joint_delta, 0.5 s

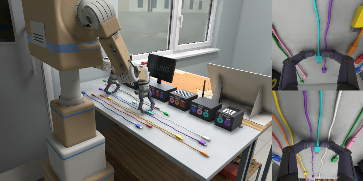R joints 25 1 -33 60 -21 -87 51, 383 -193 799, 0 -26 -97, 100 0 0, 9, tips 0 -13 129, 0 13 130. L joints 23 -1 -36 60 10 -88 24, 386 196 799, 0 26 -96, -100 0 0, 14, tips 0 16 129, 0 -15 130. Torso joints 645. Base. Camera -408 -992 1373, 61 70 -36, 76 -65 2

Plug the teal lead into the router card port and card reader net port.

R500501495497503505502491t500502501i500495501 L498500498500501503501489t500495501i500506501 B500500500
